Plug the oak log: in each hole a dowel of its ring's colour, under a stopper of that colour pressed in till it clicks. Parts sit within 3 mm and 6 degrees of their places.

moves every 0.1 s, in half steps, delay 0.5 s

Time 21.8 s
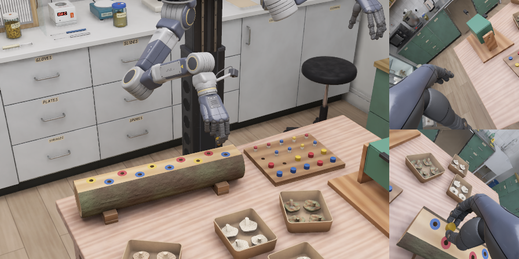C530 R511720614500600500534500406012t515532624i524559625m506560625r490542557l478541552e447704683 L644669710500600500453500588096t515512623i521394624m504394625r487393622l472396602e571644707

R402496466499522502500e481488507
R402496466499520502500e483486504
R402496466500520500500e486484501
R402496466500518500500e486480498
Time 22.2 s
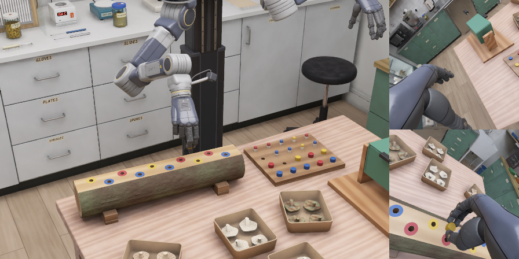C530 R489719606500600500516500401012t515532624i524559625m506560625r490542557l478541552e441703687 L644669710500600500453500588096t515512623i521394624m504394625r487393622l472396602e571644707

R402498466499516502500e485478495
R404498468499514502500e488476492
R404498468499512502500e491474489
R405496466499510502500e493468484
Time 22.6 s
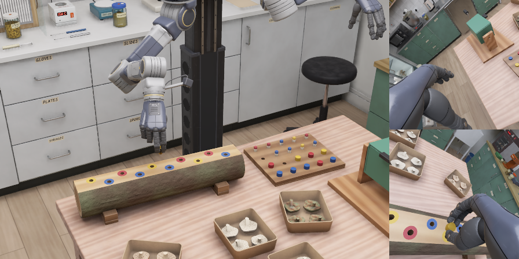C530 R467718598500600500500500400012t515532624i524559625m506560625r490542557l478541552e437700688 L644669710500600500453500588096t515512623i521394624m504394625r487393622l472396602e571644707

R411496468499506502500
R420496473497504500500
R442498482
R462498489
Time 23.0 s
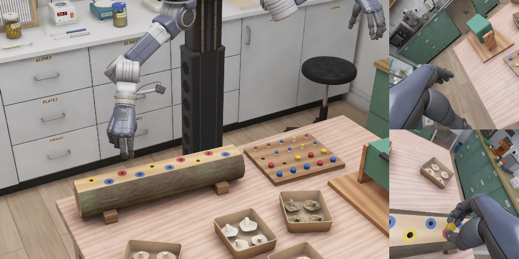C530 R445718590500600501488501401012t515532624i524559625m506560625r490542557l478541552e434694687 L644669710500600500453500588096t515512623i521394624m504394625r487393622l472396602e571644707

R483500496
hold
R503500503
R502500504
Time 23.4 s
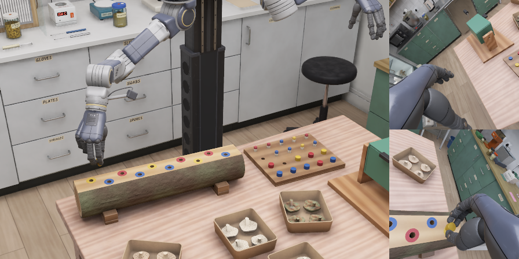C530 R426718583500600500484500401012t515532624i524559625m506560625r490542557l478541552e433688683 L644669710500600500453500588096t515512623i521394624m504394625r487393622l472396602e571644707

hold
hold
hold
hold
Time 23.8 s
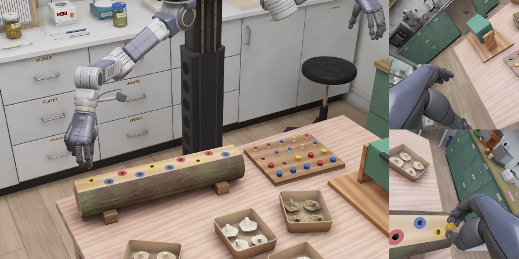C530 R422718581500600500484500401012t515532624i524559625m506560625r490542557l478541552e433687682 L644669710500600500453500588096t515512623i521394624m504394625r487393622l472396602e571644707

hold
R503496505
hold
R502498504
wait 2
R500516503
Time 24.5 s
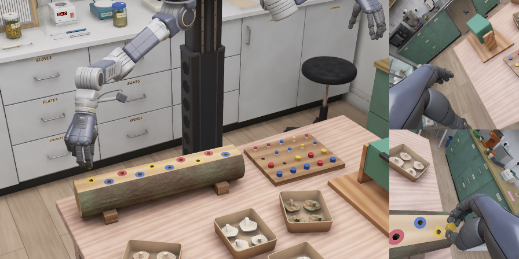C530 R422719581500600500484500401012t515532624i524559625m506560625r490542557l478541552e433687683 L644669710500600500453500588096t515512623i521394624m504394625r487393622l472396602e571644707

R499534502
R500538500
R502534501
R502528504
R502522504
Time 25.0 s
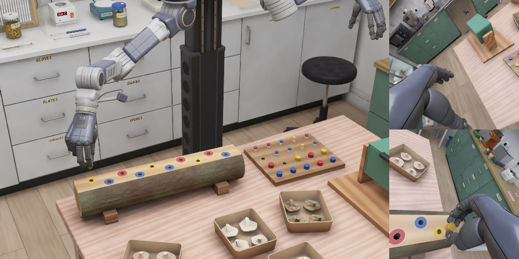C530 R422720581500600500484500401012t515532624i524559625m506560625r490542557l478541552e433688683 L644669710500600500453500588096t515512623i521394624m504394625r487393622l472396602e571644707

R500516503t499506498i500497499
R502512504
R502508504
hold
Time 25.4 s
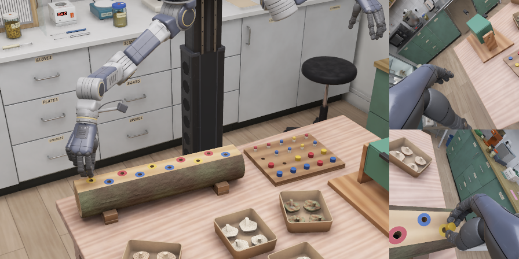C530 R422728581500600500484500401012t515532624i524559625m506560625r490542557l478541552e435692683 L644669710500600500453500588096t515512623i521394624m504394625r487393622l472396602e571644707

R500498503
Rt501506499
hold
hold
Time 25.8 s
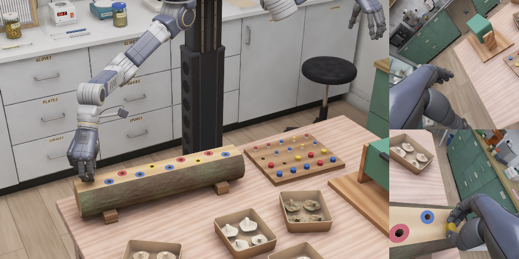C530 R422732581500600500484500401012t514532624i524559625m506560625r490542557l478541552e436693684 L644669710500600500453500588096t515512623i521394624m504394625r487393622l472396602e571644707

Rt501503499i500499500m500499500
R500496503t500500499i500499500m500499500
R500494503t500498500i500501500m500502500
R500490503t500497500i500503500m500503500
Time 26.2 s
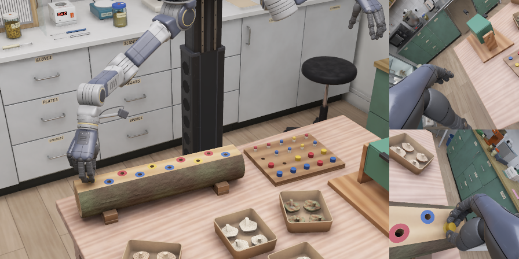C530 R422732581500600500484500401012t514532624i524559625m506560625r490542557l478541552e436693684 L644669710500600500453500588096t515512623i521394624m504394625r487393622l472396602e571644707

R502484501t500497500i500504500m500504500
R502482501i500504500m500503500
R501482493t500499500i500503500m500502500r500499504l500498502
R499484486i500502500m500502500l501498503
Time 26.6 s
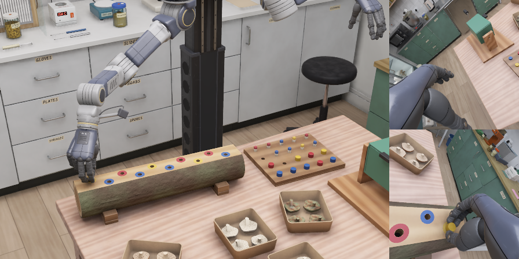C530 R422731581500600500484500401014t514531624i524559625m506560625r490542557l478541552e436693684 L644669710500600500453500588096t515512623i521394624m504394625r487393622l472396602e571644707

R497492482t501500500i500502500l500499505
R499500483r500500502l500500504
R498506490r500500502
R500512497r500500502l501500502
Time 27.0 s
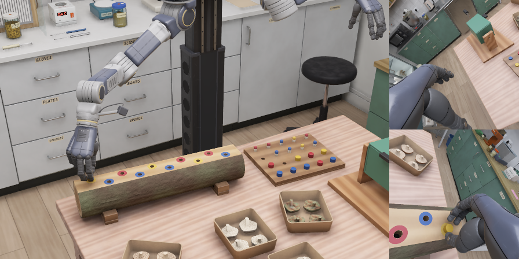C530 R422728580500600500484500401021t514528624i524564625m506565625r490541558l478540553e436691682 L644669710500600500453500588096t515512623i521394624m504394625r487393622l472396602e571644707

R500516503t500500501i499500500r500500502
R500524506r500500502
R499532504r500500502e502506501
R500540503
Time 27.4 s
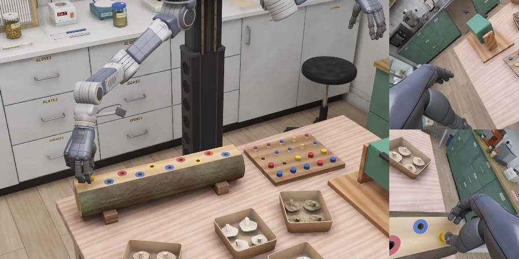C530 R422729576500600500484500401023t515528624i524566625m506566625r490541562l478539558e438688678 L644669710500600500453500588096t515512623i521394624m504394625r487393622l472396602e571644707

R497540503503502500500t501499501
R497542503
hold
hold
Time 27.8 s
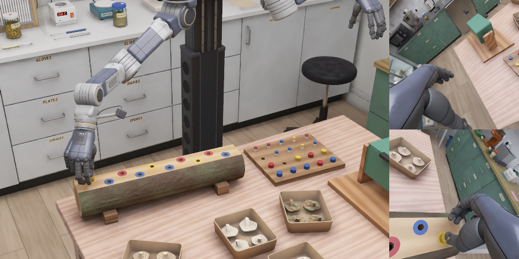C530 R422729576500600499484499401022t514528624i523566625m506566625r490541565l479539559e438687678 L645669711500600500453500588096t515512623i521394624m504394625r487393622l472396602e571644707

R497520503t502498501
R500500506t502503501i500497500m500496500
R516478512t502502500i500499500m500498500
R540462524497498500500t502507498i500496499m500496499r500500497l500500498
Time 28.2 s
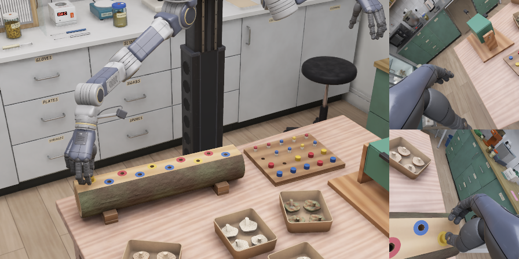C530 R422729576500600499483499401022t514529624i523566625m506566625r490541566l479539559e438686677 L645669711500600500453500588096t515512623i521394624m504394625r487393622l472396602e571644707

R565462540497496500500t501507498i500496499m500496499l500500497
R588478551500492500500t499499500i500498500m500499500r500499501l500500501e490534533
R595492552500490500500t499499500i500501500l500500502e495534530
R595500550500488500500t499496501i500501501e503536524
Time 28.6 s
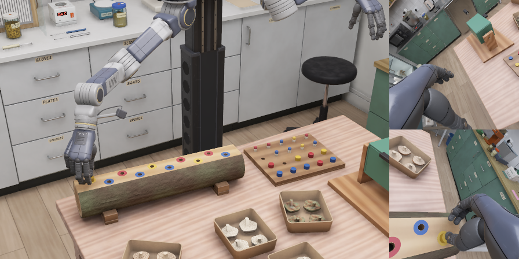C530 R423728576500600501483501401018t515530625i523564625m506564625r490541566l479539559e437687679 L644669709500600501453500588096t515512623i521394624m504394625r487393622l472396602e571644707

R596502548501486498500t500501500m500499500e508532518
R595500550501484498500t501505499i500498500m500497499r500500497l501500497e510528513
R595498550502482501500t500499501i500499500m500500501r500501500l501500500e511524512
R596498551502482501500m500501501l500500501e513522509
